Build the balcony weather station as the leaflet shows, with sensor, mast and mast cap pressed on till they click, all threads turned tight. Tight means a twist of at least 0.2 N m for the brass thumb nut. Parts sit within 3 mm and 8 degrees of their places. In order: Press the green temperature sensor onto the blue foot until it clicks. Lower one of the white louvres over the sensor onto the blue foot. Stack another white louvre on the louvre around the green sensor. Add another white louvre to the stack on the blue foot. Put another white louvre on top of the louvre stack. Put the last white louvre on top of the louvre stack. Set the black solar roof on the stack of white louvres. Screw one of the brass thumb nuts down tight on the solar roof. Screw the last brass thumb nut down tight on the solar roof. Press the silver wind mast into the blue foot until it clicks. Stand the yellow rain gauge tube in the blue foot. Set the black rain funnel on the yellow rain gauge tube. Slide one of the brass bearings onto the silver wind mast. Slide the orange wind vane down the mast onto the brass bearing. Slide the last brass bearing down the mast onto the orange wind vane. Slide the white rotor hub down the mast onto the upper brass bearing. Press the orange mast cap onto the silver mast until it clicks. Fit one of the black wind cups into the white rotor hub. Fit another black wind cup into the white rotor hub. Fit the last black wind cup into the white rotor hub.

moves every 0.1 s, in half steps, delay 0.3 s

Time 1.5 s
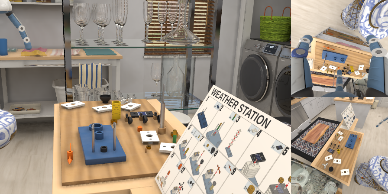C515 R401529473500600501496499600142t500418647i571541647m429541647e331474513

hold
R500494500
R500480500e500482500
R500466500e500464500
R500460500e500456500
R500464500e500460500
R500478500e500474500
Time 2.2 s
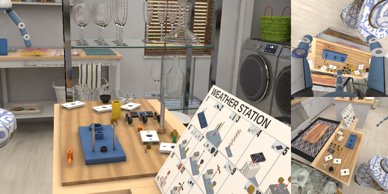C515 R401525473500600501496499600142t500418647i571541647m429541647e331472513

hold
hold
hold
hold
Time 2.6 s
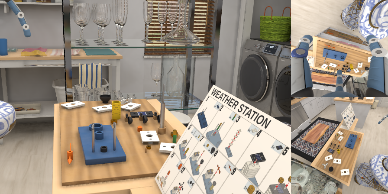C515 R401519473500600501496499600142t500418647i571541647m429541647e331464513

hold
B505497506
B512493514
B515491516
B510494511
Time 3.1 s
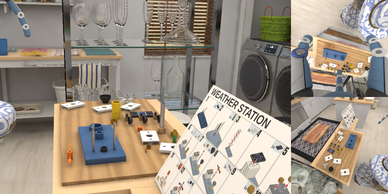C515 R401519473500600501496499600142t500418647i571541647m429541647e331464513

hold
B501499502
B502499502
B503498503
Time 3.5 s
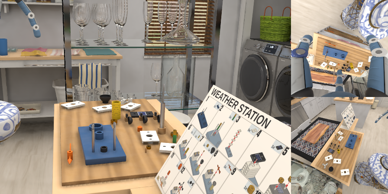C515 R409520473499600501492499600142t500418647i571541647m429541647e336464510

B504498504
B505497505
B505497505
B506496506
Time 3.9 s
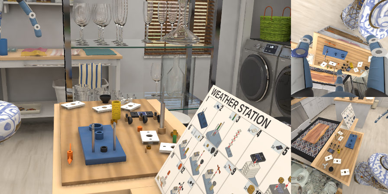C515 R409519473500600501491499600142t500418647i571541647m429541647e337464510

B506496507
B507496508
B508496509
B508495509
